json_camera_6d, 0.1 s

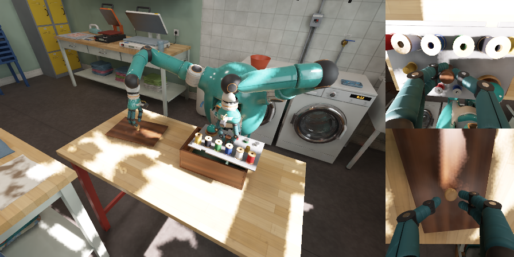R -318 -39 1081, -5 84 53, -31 49 -81, 33, tips 0 -26 146, 12 24 147, -12 24 147. L 141 44 784, 4 83 55, -87 -25 43, 5, tips 0 12 145, 12 -10 146, -12 -12 146. Base. Camera 679, 3 -81 -58
{"right": {"position": [-0.318, -0.039, 1.081], "rotation": [0.949, 0.208, -0.236, -0.310, 0.494, -0.812], "gripper": 0.033, "thumb": [0.000, -0.026, 0.146], "index": [0.012, 0.024, 0.147], "middle": [-0.012, 0.024, 0.147]}, "left": {"position": [0.141, 0.044, 0.784], "rotation": [-0.491, 0.495, -0.717, -0.870, -0.245, 0.427], "gripper": 0.005, "thumb": [0.000, 0.012, 0.145], "index": [0.012, -0.010, 0.146], "middle": [-0.012, -0.012, 0.146]}, "base": [0.000, 0.000, 0.000]}

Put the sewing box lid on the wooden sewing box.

{"right": {"position": [-0.317, -0.039, 1.081], "rotation": [0.948, 0.210, -0.237, -0.312, 0.494, -0.811], "gripper": 0.033, "thumb": [0.000, -0.026, 0.146], "index": [0.012, 0.025, 0.147], "middle": [-0.012, 0.025, 0.147]}, "left": {"position": [0.135, 0.051, 0.799], "rotation": [-0.429, 0.516, -0.742, -0.902, -0.210, 0.376], "gripper": 0.000, "thumb": [0.000, -0.013, 0.131], "index": [0.012, 0.008, 0.137], "middle": [-0.012, 0.008, 0.137]}, "base": [0.000, 0.000, 0.000]}
